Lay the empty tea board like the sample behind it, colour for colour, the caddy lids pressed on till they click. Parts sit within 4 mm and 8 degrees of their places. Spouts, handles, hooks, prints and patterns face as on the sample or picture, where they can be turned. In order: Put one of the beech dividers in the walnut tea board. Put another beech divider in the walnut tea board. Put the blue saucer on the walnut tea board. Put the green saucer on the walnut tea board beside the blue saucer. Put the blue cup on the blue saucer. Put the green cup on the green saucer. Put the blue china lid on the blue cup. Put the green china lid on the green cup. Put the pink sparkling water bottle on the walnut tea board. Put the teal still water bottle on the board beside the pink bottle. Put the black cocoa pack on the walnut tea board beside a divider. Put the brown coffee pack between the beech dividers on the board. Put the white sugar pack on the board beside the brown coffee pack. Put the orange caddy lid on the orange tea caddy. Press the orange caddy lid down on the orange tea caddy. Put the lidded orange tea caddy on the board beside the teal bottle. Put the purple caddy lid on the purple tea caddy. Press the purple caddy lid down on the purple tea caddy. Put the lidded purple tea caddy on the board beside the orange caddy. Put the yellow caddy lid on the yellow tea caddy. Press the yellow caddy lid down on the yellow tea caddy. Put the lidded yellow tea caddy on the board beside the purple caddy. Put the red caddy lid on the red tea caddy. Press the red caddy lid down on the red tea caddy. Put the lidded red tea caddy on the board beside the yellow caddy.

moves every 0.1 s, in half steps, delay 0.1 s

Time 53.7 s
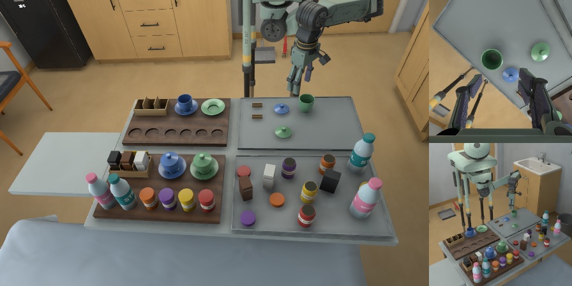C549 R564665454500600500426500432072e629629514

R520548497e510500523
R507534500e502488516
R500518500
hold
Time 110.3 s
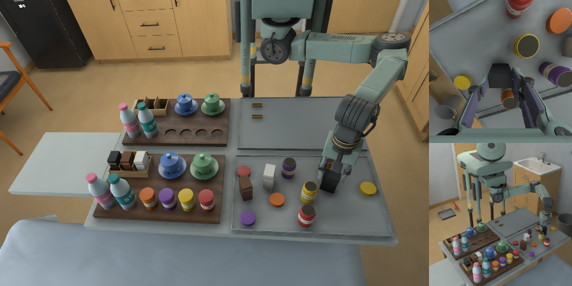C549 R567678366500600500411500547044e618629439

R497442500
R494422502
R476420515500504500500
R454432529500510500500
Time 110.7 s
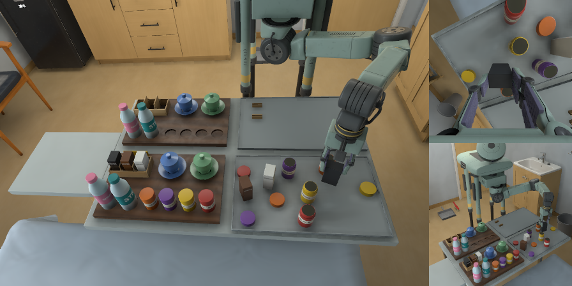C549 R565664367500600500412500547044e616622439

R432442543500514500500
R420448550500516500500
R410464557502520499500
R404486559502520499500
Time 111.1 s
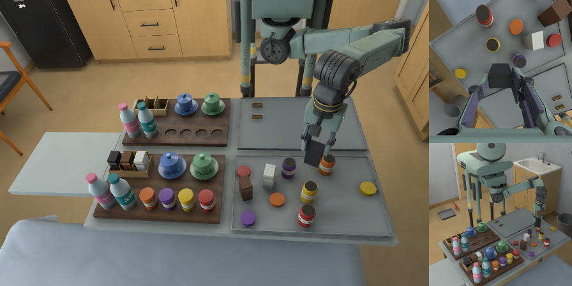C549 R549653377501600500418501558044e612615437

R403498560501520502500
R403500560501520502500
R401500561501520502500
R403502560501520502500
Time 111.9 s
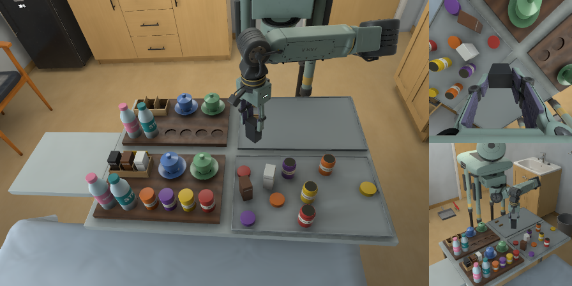C549 R508653403501600500439501579044e594607423

R404500559501520502500e424490455
R403500560500520500500e411514441
R403500560500520500500e405514446
R401500561501520502500e400498460
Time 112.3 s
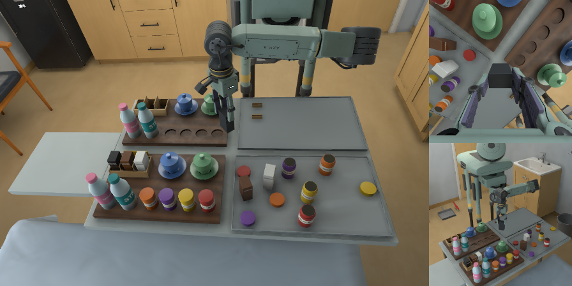C549 R487653416501600500451501587044e575607412

R403500560501520502500e400490473
R401498561501520502500e388512467
R404500559501520502500e386516475
R403500560501520502500e387502489
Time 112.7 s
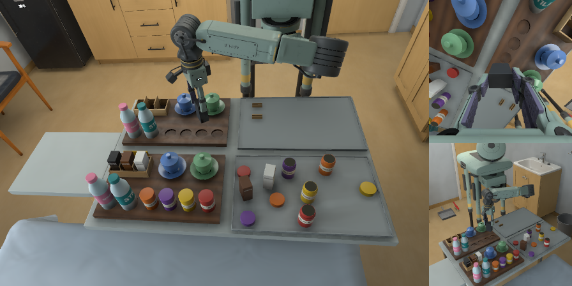C549 R466653429501600501465500594044e552608406

R402500563498520501500e388490504
R404498562498520501500
R403500560501520502500
R404500559501520502500
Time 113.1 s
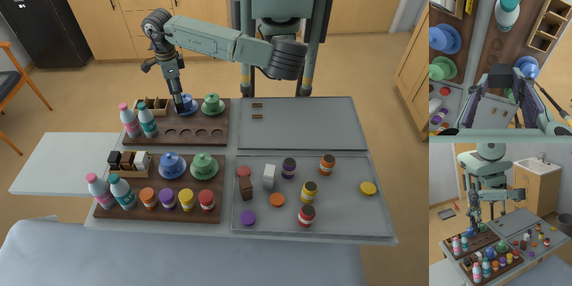C549 R446653442501600500479500598044e528606408

R401500561500520503500
R401500561500520503500
R401500559500520503500
R403500557500520500500
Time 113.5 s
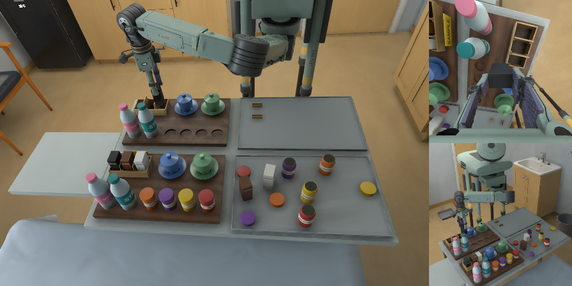C549 R425653455501600500494500600044e505606416

R406500558500520500500
R409502555500520503500
R431512541500516503500
R455524526500510503500
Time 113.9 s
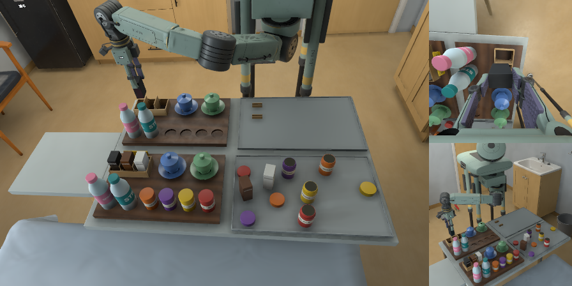C549 R407653467501600500507500600044e486608428

R476532511
R491530502
R500518497
hold
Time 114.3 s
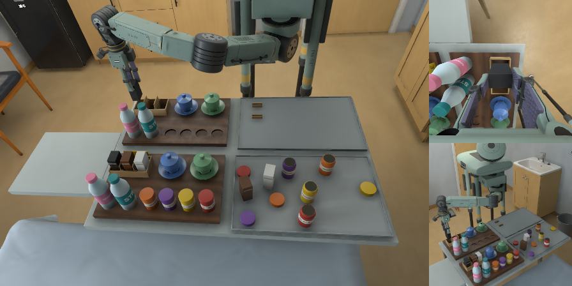C549 R404659468501600500509500600044e484611429

hold
R500500500
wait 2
R500510500
R500522500500502500500
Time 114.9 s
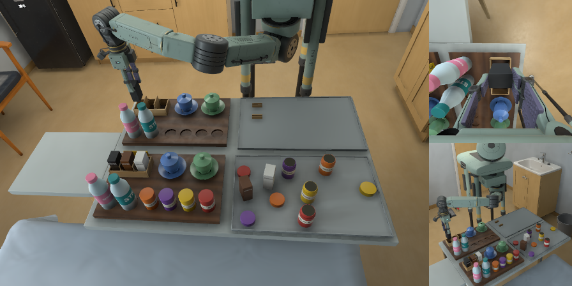C549 R404660468500600500509500600044e484611429

R502540499
R502552499
R500556500
R498552501
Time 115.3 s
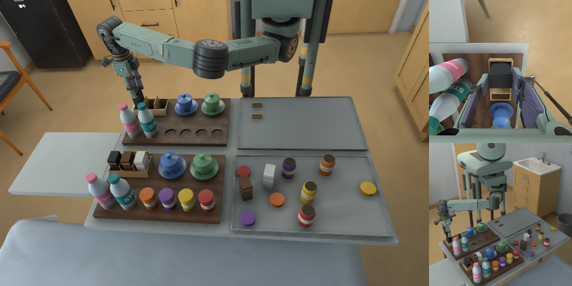C549 R404670468500600500510500599044e484616427

R500538500
R500522500500500500508
R500510500
hold
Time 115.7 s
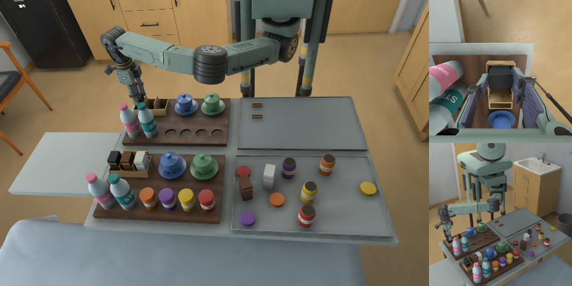C549 R404676468501600500510500599051e484618426

R500500500
R500498500
R500488500
R502472499
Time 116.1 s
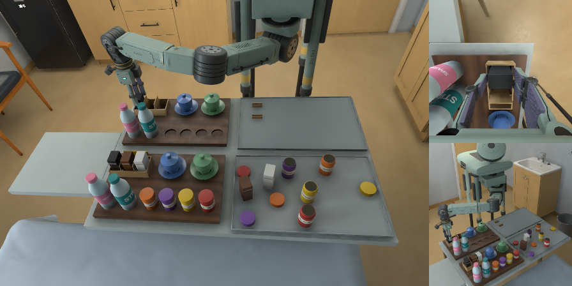C549 R404675468500600500510500599052e484618426

R506450495
R514432485500498500505
R529424468500496500500
R544422452500494500500
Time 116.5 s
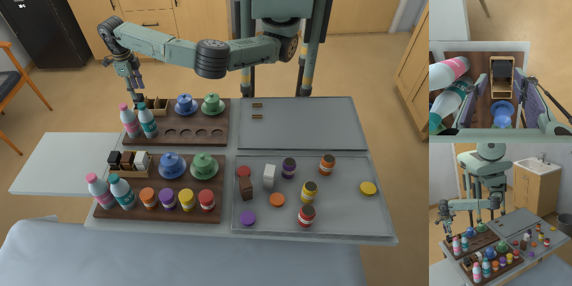C549 R407662465500600500509500600055e488612425

R553422443500494500500
R554426442500494500500
R553440443
R556460441500496497500
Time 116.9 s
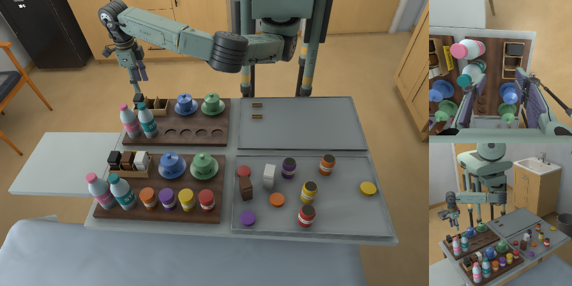C549 R418647453499600500505500600057e500604420

R563488433500494497500e564502462
R568506427499492498500
R573516423500492500500
R574516422500492500500
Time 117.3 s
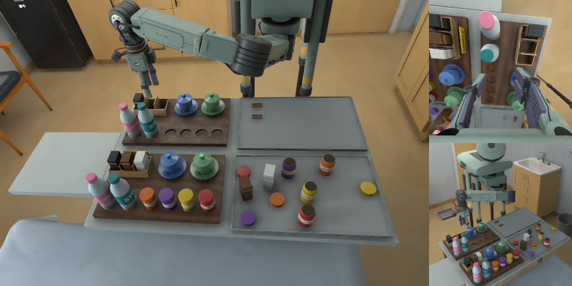C549 R432647438500600500500500600057e516606411

R575516419500492497500
R575518419500492497500
R574518422500492500500
R576516421500492500500
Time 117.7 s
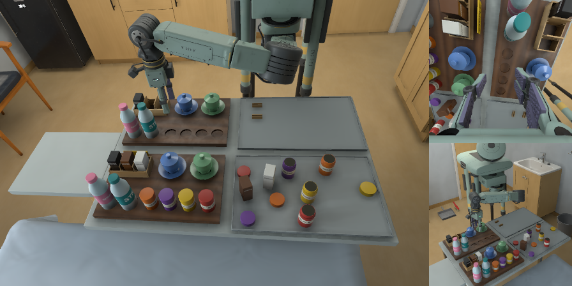C549 R448650421500600500494500600057e535609405

R573516423499494498500
R573516423499494498500
R574516422499492498500
R576516421502492499500
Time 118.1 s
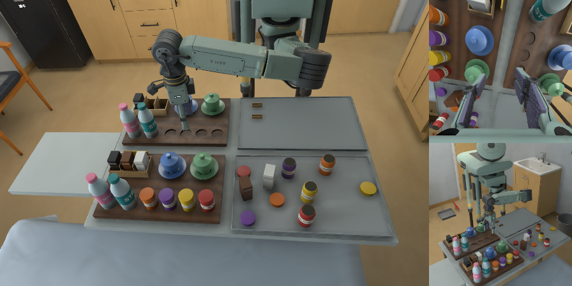C549 R464654405500600500489500599057e552613404

R575516419500492500500
R571516422499492498500
R574516422499492498500e556524505
R573516423499492498500e553522508
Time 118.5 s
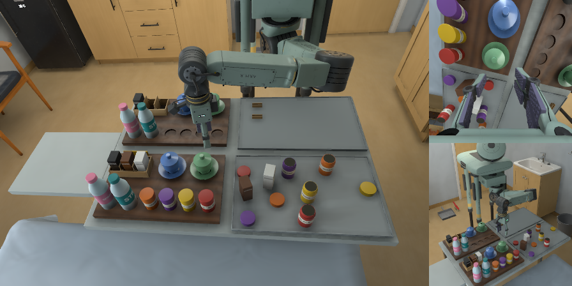C549 R480657388500600500483500599057e566618405

R573516423500492500500e552492519
R574516422500492500500e548486521
R574514422499492498500
R566518428499494498500
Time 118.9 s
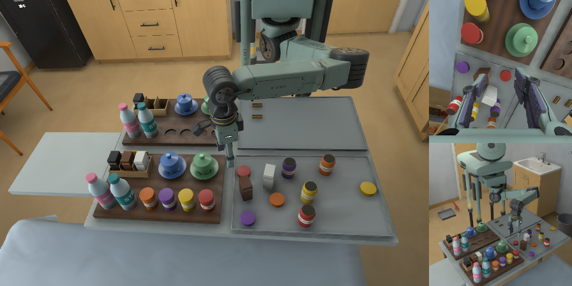C549 R496660372500600501478499597057e576618408

R551528445
R534536465498498501500
R517536482
R505530496499498498500
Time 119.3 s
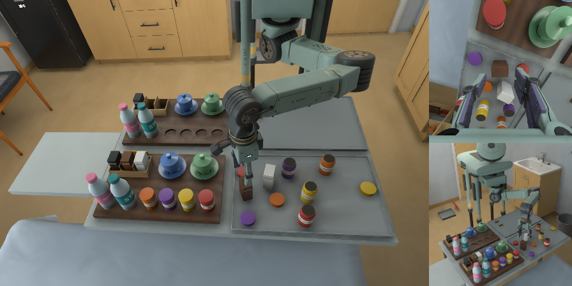C549 R504667363500600500475500597057e580622409

R498518501
hold
hold
hold
hold
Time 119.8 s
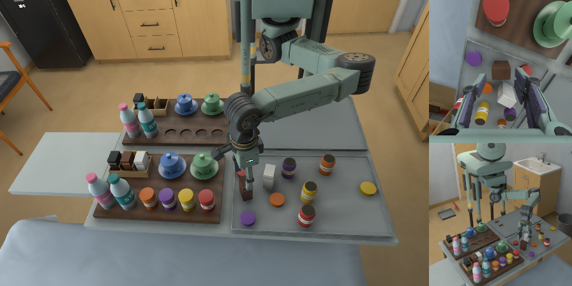C549 R504669363501600500475500597057e580623408

R501508502
R500518503501498502500
R500532503
R500540500500498500500
R500534500
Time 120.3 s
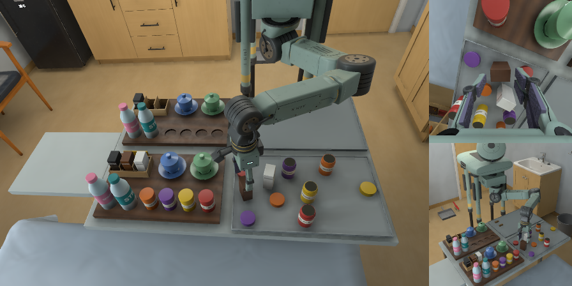C549 R504674363500600501474500597057e581626408

R500522500
R501512502
hold
hold
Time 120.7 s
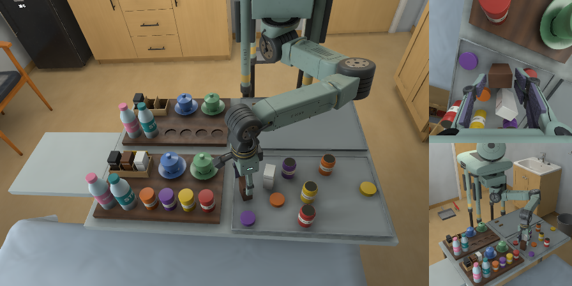C549 R504678363500600500473500596057e582627408

R500500500500500500485
hold
hold
hold
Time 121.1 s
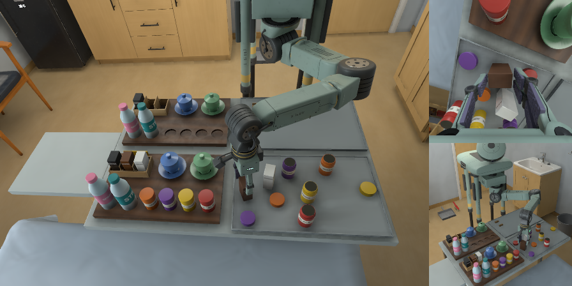C549 R504678363500600500473500596045e582627408

R500498500
R500488500
R500472500
R498448501
